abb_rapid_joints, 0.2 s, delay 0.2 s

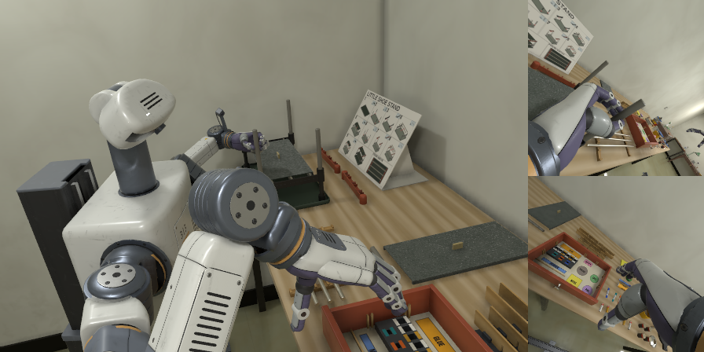R joints 81 72 -27 119 -85 103 -152, 411 -325 1184, 5 3 -100, 95 29 6, 96, tips 15 -12 123, 21 106 124, 4 106 125, -13 107 122, -28 104 102. L joints 131 135 -101 80 -32 91 -168, 224 592 1055, 29 -96 -2, -96 -29 -1, 11, tips 15 -33 124, 23 -59 125, 6 -59 125, -10 -43 56, -22 -42 51. Torso joints 628. Base. Camera 379 -746 1572, -10 90 -42, 99 5 -11
T_ROB_R: MoveAbsJ [81.2,72.2,-26.8,118.9,-84.5,103.3,-151.5], vmax, fine, tool0;
T_ROB_R: g_MoveTo 96.0;
T_ROB_R: Set_thumb [15.0,-12.1,123.1];
T_ROB_R: Set_index [21.1,105.6,124.2];
T_ROB_R: Set_middle [4.0,106.3,125.3];
T_ROB_R: Set_ring [-12.5,106.7,121.6];
T_ROB_R: Set_little [-28.1,104.4,102.2];
T_ROB_L: MoveAbsJ [130.8,134.6,-100.9,80.5,-31.6,91.3,-167.5], vmax, fine, tool0;
T_ROB_L: g_MoveTo 10.7;
T_ROB_L: Set_thumb [14.5,-33.0,124.3];
T_ROB_L: Set_index [23.3,-58.6,125.0];
T_ROB_L: Set_middle [6.5,-58.7,125.4];
T_ROB_L: Set_ring [-10.3,-42.9,55.8];
T_ROB_L: Set_little [-21.9,-41.7,51.2];
Set_torso [627.9];
Set_base [0.0,0.0,0.0];

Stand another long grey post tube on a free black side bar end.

T_ROB_R: MoveAbsJ [81.2,72.3,-26.8,118.9,-84.5,103.3,-151.5], vmax, fine, tool0;
T_ROB_L: MoveAbsJ [131.9,135.0,-103.0,79.6,-31.7,91.4,-169.1], vmax, fine, tool0;
T_ROB_L: g_MoveTo 0.0;
T_ROB_L: Set_thumb [15.9,-50.0,119.1];
T_ROB_L: Set_index [22.5,-50.5,122.2];
T_ROB_L: Set_middle [5.4,-50.8,121.8];
T_ROB_L: Set_ring [-10.6,-42.5,56.0];
T_ROB_L: Set_little [-21.2,-40.8,51.8];
